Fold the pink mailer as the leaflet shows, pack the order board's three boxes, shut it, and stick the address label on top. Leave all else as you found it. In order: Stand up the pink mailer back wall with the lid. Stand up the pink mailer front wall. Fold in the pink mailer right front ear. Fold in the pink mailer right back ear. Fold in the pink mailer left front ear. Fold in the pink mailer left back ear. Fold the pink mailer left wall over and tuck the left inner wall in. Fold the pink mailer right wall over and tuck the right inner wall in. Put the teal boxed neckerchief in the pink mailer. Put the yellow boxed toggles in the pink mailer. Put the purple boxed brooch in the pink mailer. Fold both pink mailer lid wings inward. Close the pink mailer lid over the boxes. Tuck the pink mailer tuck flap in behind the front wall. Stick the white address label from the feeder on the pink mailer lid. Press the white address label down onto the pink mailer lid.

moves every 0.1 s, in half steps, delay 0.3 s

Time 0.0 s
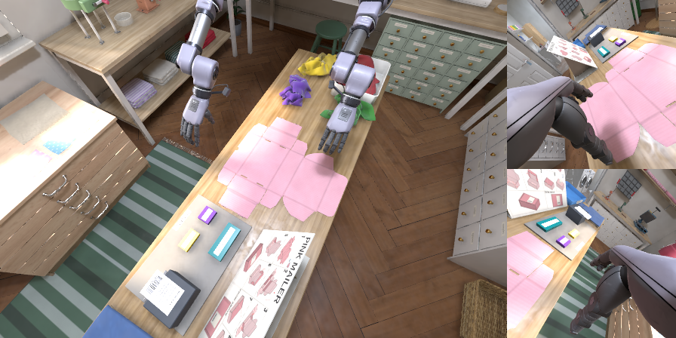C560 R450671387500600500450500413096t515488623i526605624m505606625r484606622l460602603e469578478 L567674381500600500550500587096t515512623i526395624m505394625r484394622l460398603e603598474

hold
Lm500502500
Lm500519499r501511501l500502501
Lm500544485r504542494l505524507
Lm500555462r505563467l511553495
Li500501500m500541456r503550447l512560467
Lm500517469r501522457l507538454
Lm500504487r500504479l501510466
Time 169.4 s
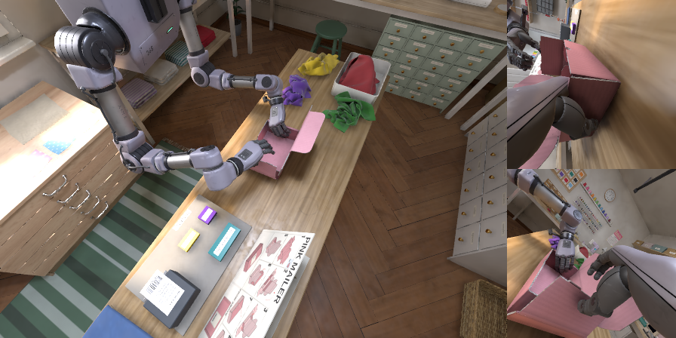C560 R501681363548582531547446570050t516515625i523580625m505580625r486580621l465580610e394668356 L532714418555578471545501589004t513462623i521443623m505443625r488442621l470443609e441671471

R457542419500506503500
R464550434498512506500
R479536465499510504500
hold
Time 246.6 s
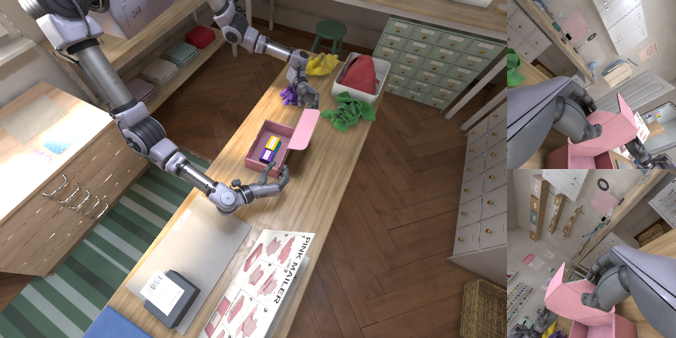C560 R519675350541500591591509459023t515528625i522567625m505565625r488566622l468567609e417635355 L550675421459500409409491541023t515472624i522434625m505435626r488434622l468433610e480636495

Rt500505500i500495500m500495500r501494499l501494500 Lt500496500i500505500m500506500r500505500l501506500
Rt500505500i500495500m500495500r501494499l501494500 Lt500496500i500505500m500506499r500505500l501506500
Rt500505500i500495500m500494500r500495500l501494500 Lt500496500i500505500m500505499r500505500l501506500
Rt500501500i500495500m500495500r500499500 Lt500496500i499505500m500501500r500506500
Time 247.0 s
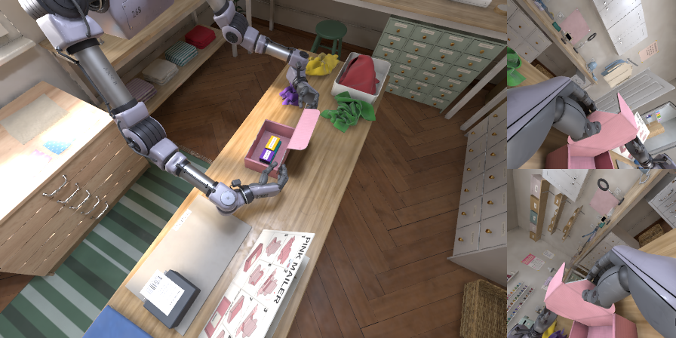C560 R519675350541500591591509459010t515534625i522561625m505559626r488558622l469560610e417635355 L550675421459500409409491541011t515467624i522440625m505443626r488441622l469441610e480636495

Ri499495500 Lt500499500i500503500m500501500
Rt500508498i500498499m500498499r500498499l501496500 Lt501492497i500503498m500503498r500505500l501503500
Rt501517494i500495497m500497497 L500500500t502484494i500506497m500505497r500503498
Rt502524491i499493496m500495497r500497499 Lt502479492i499508496m500506497r500505498
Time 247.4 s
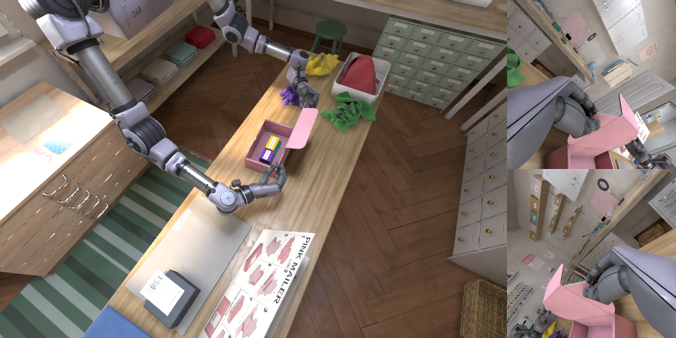C560 R519675350541500591591509459002t515537625i521555626m505553626r489553622l471553610e417635355 L550675421459500409409491541002t515464625i521446626m505448626r489447622l471447610e480636495

Rt503523490i499490495m500493496r500497499l500498499
Rt503521491i499489495r500497499 L502500501502500501500i499510496m500507497r500502499l500501499
Lr500503499
Rr500497499
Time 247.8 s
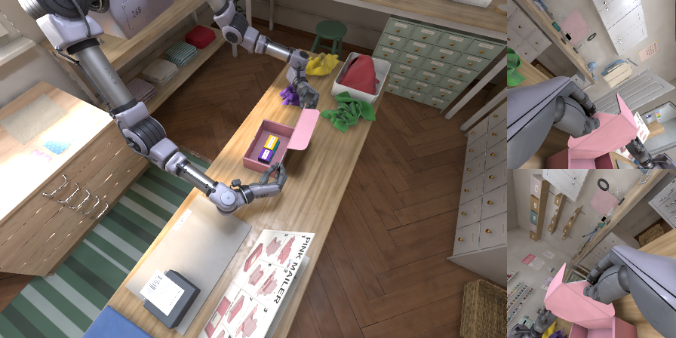C560 R519675350541500591591509459000t515540624i521554625m505553626r489553622l471550610e417635355 L550675421459500409409491541000t515461624i521448625m505448625r489449622l471450610e480636495

Rl499499500
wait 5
R496502502500508500500 L496500502500492500500
R488502506499522502500 L488500503501476498500
R481502513498534503500r500497499l499499500 L478500506503466500500
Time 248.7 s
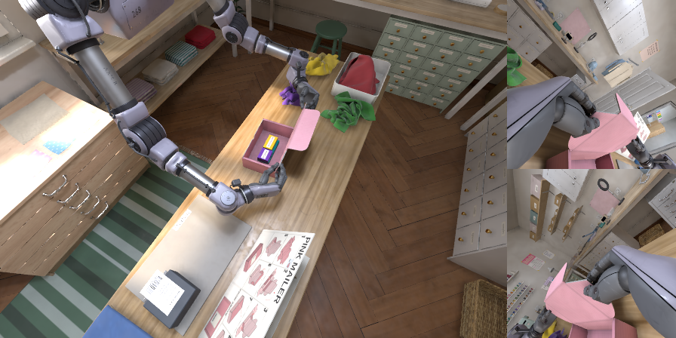C560 R519675350541500591591509459000t515541624i521554625m505553625r489552622l471550609e417635355 L550675421459500409409491541000t515461624i521448625m505449625r489450622l472451609e480636495

R479500515497538500500l499499500 L475500504503464500500
R485496514497538500500l499499500 L482496501503462500500
R487496515499538502500l499499499 L481496499501462498500
R486498519500538500500i499488495l499499499 L477498498501462498500
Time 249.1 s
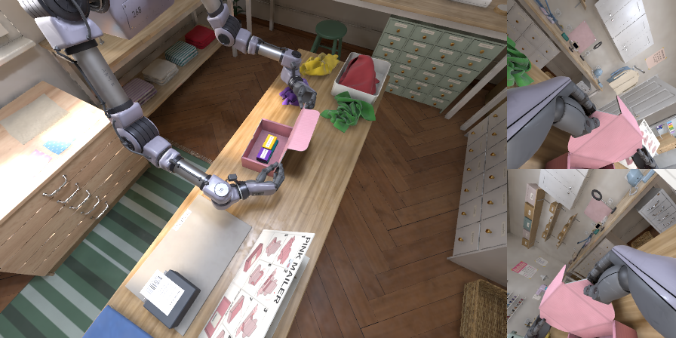C560 R517676351557503582582509443000t515541624i521554625m505553625r489552622l471550609e403641364 L548676422476502403403491524000t515461624i521448625m505449625r489450622l472451609e464642501

R489500522500538500500t502520492r500497498l499498499 L476498495501462498500
R492498521497538500500t502519492i499487495l498499500 L477498491501462498500
R492498524497538500500l498499500 L478498489501462498500
R493498527499538502500r500498499l498499500 L477498488503462500500t502483493i499513494r500503499
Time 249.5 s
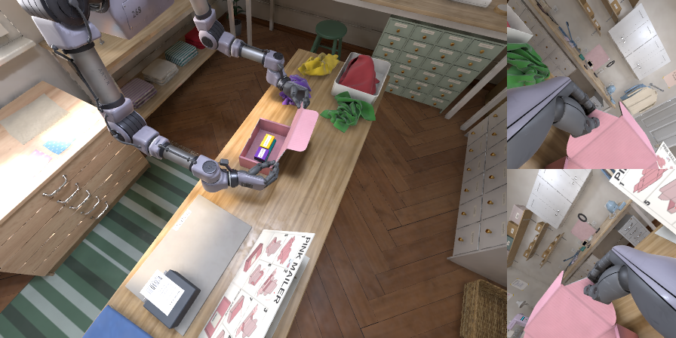C560 R514675353575504566566508425000t516542624i521555625m505553625r489551622l471550609e394645374 L546675423499505400400492500000t515460624i521447625m505449625r489451622l471451609e451645501

R493500527499538502500i499486494l498499500 L477498488503462500500
R496500522500530500500l498499500 L481498489500470500500
Rl498499500
R502502507500504500500l498498499 L498502493500496500500
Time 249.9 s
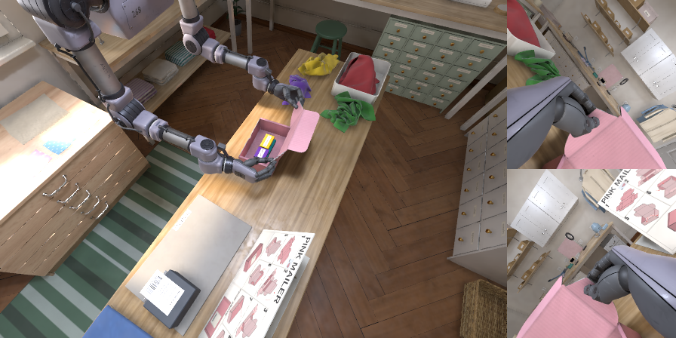C560 R512675356590507543543506410000t516542624i521556625m505553625r489551621l471550609e389646392 L543675422527507404404494473000t516460623i521446625m505449625r489451622l472451609e434646492

Rr500498499l498498499 L499502494
Rl498499500
Rl498500500
R503504502503496500500t501510496i499492497m500496498r500499500l499500500 L501502496499504502500t500491496i499507497m500504498r500502499
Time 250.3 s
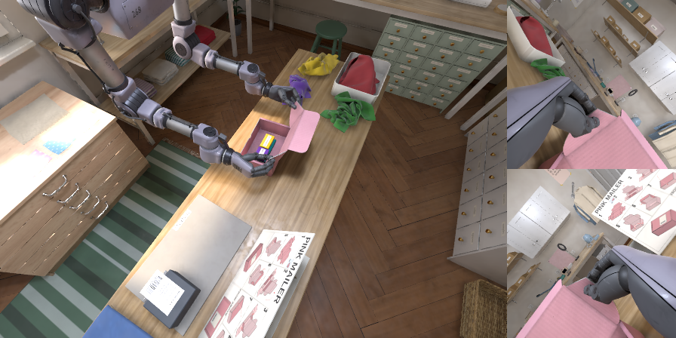C560 R512674357595507530530505405000t516542624i521555625m505553625r489551621l471550609e390645402 L541674422540507409409494460000t516460623i521446625m505449625r489451622l472451609e428645484

R507504498503486500500t500501500i500499500m500499500r500499500 L507504498499514502500t500499500i500501500m500501500r500501500
R510504493503478500500t500499500i500501500m500501500r500501500 L514504498497522500500t500501500i500499500m500499500r500499500l500499500
R513504489503476500500l500501500 L516502499497524500500
R511504488503476500500t500499500i500500499m500501500r500502500 L514502501499524502500t500501500i500500499m500499500r500498500l500498500
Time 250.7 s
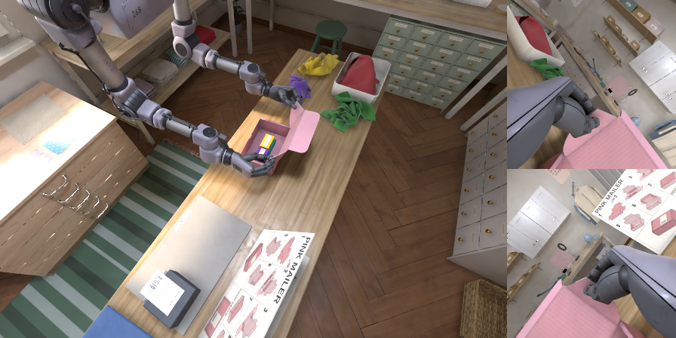C560 R512674357594507532532506405000t516542624i521556625m505553625r489552621l471551609e390645401 L541674422538507408408494461000t516460623i521446625m505449625r489451622l472451609e428645485

R508502486503476500500t500499500i500501500m500501500l500502500 L516502502499524502500i500499500m500499500l500498500
R508500486503476500500t500496500i500504500m500504500r500504500l499504500 L516500502497524500500t500504500i500496500m500495500r500496500l499495500
R509500487501476498500t500490500i501508500m500508500r499508500l498510500 L516500505497524500500t500510500i501491500m500489500r499490500l498492500
R499500474500480500500t499488500i501510500m500511500r499511500l497512500 L516502519499520502500t499513500i501489500m500487500r499486500l497484501
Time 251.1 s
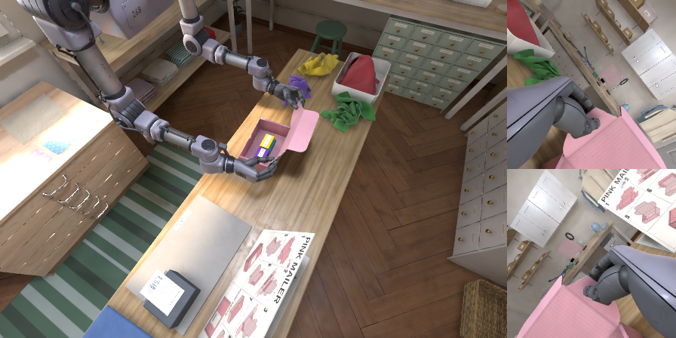C560 R514675355588505548548507412002t516540624i521557625m505555626r489553621l471552609e390646389 L544675422522506403403493478002t516462624i521444625m505447626r489449622l471450609e437646493

R474500454500484500500t499488500i501511500m500512500l497514500 L519500549499514502500t499513500i501489500m500488499r499484500
R455500440t500491500i501508500m500509500r499510500 L516500573i501492501m500491500
R446500441500502500500t500494500i500504500r499508501l498508500 L511498580500500500500i500495500r499493500l498493500
R453500453502506501500l499504500 L504498565502496501500
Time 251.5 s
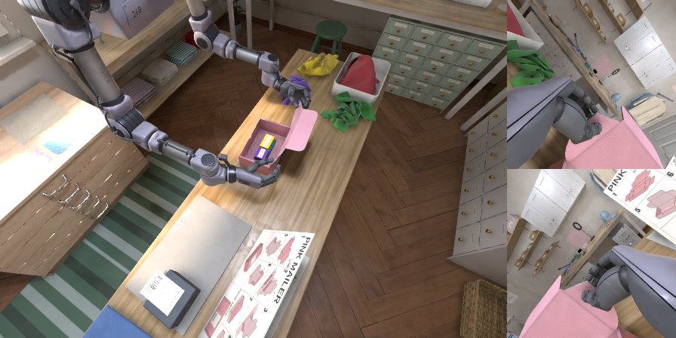C560 R512675349578504563562508422025t515528624i522568625m505566626r488564621l468565609e391644373 L547675427505504400400492495027t515475624i522433625m505433625r488435622l468435610e450644503

R476500475 L500500534t500500501
Rr500501500
hold
hold
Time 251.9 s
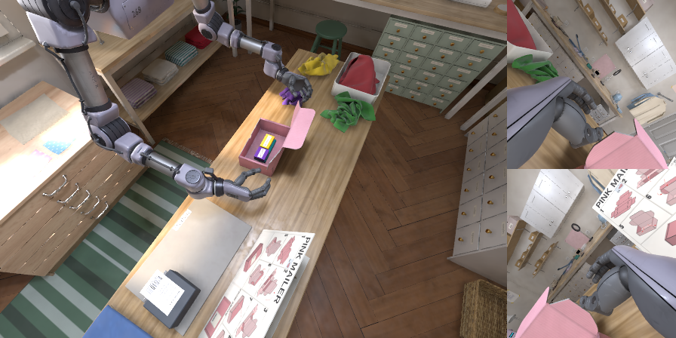C560 R503675340579504561561508421035t515522624i523572625m505571626r487572622l467572609e383642364 L548675440506505400401491494036t515479624i523428625m505428625r487428622l467428610e451642515

L500500500
hold
R499500502
hold
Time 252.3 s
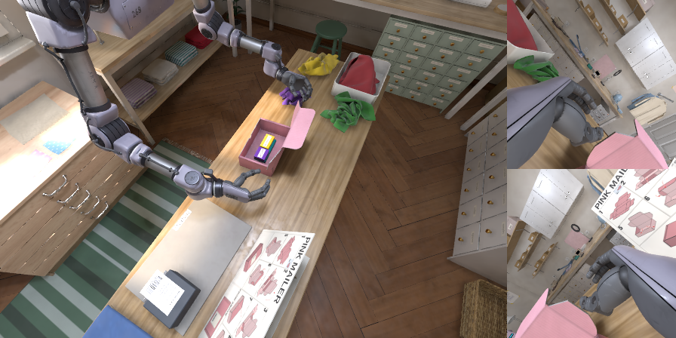C560 R504675339579504561561508421035t515522624i523572625m505571626r487572622l467572609e384642364 L549675440506505400401492494035t515478625i523428625m505428625r487428622l467428610e451642515

hold
R500500500
hold
hold
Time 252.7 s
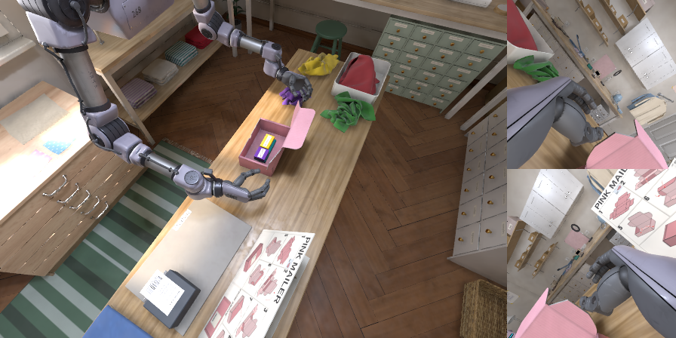C560 R504675340579504561561508421035t515522624i523572625m505571626r487572622l467572609e383642364 L549675439506505400401492494035t515478625i523428625m505428625r487428622l467428610e452642515

Lt512494500i501490501m500496501
Lt538476493i503472498m500479504r499489501l499496500
Lt551456478i506445484m500453500r497467499l496482497
Lt538442462i506446477m500431480r495449490l494472492
Lt503440457i504464479m500444474r495447479l491460480
Lt488460471m500469479r497466482l493469480
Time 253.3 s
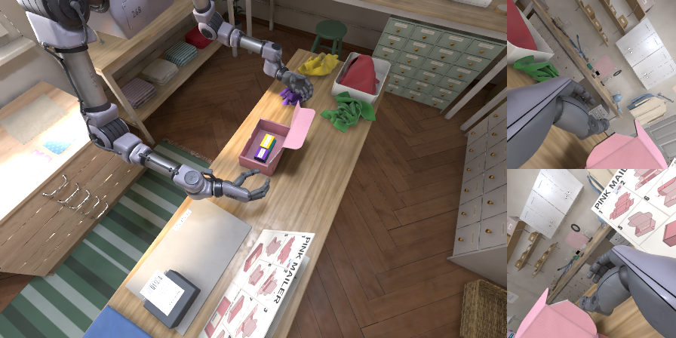C560 R504675340579504561561508421035t515522624i523572625m505571626r487572622l467572609e383642364 L549675439506505400401492494039t542465623i525409625m505415629r486421623l466425610e452642515

Lt487481487i501492492m500488489r498484488
Lt496496497i501494494r499493493l498493493
Lt496497498r499494494l499497497
Rt512506500i501510501m500504501 Lr500496496
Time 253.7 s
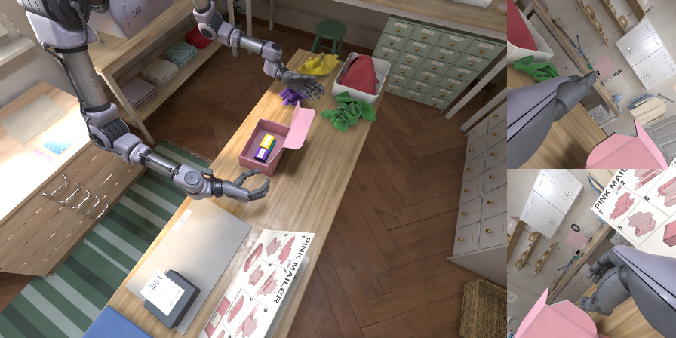C560 R504675340579504561561508421035t515522624i523572625m505571626r487572622l467572609e383642364 L549675439506504400401492494029t561400577i530362602m505350605r481363605l457383590e452642515

Rt538524493i503532497m500521504r499511501l499504500 Lr500498498
Rt550544479i506556483m500553497r497534499l497514499 Lr500499499
Rt538559463i506553477m500568481r495552491l494530492
Rt503561457i504537476r495553480l492537483
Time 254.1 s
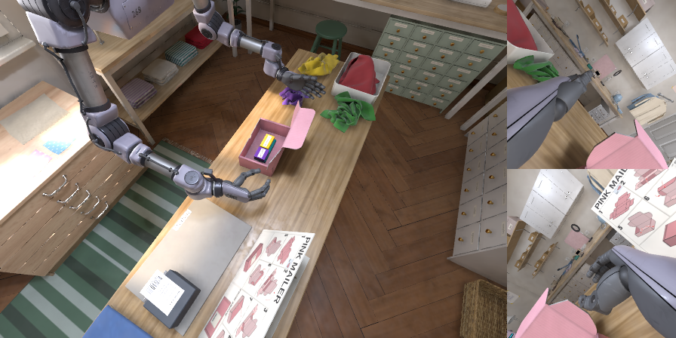C560 R504675340579504561561508421037t522525625i523578626m505574626r487573622l467573609e383642364 L549675439506505400401492494030t556396574i530357597m505347602r480356598l456378586e452642515

Rt489540470i502516487l493531481
Rt487518487i501507493m500512489r498515488l496518486
Rt492506497i500503497m500508492r499509491l498509491
R500500503498500499500t496503498l499504495 L497500498500500497500
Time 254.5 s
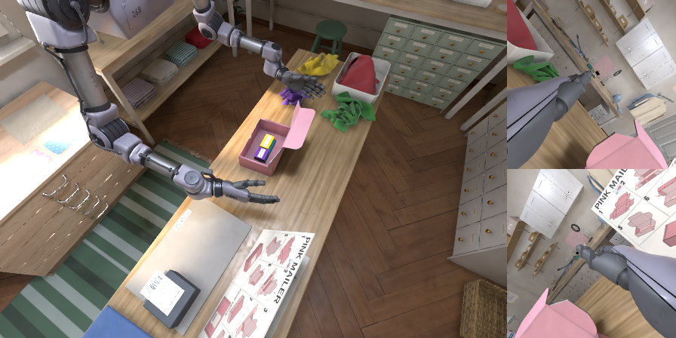C560 R504675340579504561561508421034t568593582i530639602m505644611r481631610l459608598e383642364 L549675439506504400401492494029t556396574i530357597m505347602r480355597l456378586e452642515

R507492525496502492500i500500499 L485492479496498492500
R514482552496504485500i500500499l500501499 L470484456492494487500
R516478566496506482500 L462480443489492485500
R517478565495506479500 L461480442487494483500
